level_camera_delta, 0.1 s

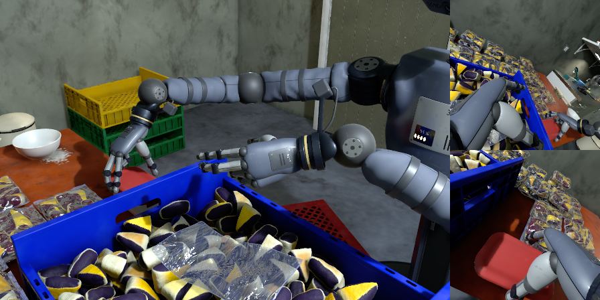R -234 562 975, 12 98 -13, -76 0 -65, 96, tips 16 -13 123, 24 105 125, 6 105 126, -10 43 56, -22 42 51. L 3 373 744, -62 31 72, 76 0 65, 96, tips 15 12 123, 24 -106 124, 7 -107 125, -10 -40 66, -21 -39 60. Camera 1352, -1 44 90, 100 1 0

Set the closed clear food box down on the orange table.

R500468501498501500500t499500500i500500500m500500500r500499502l500499502 L500500500t500500500i500500500m500500501r500500500l500500500
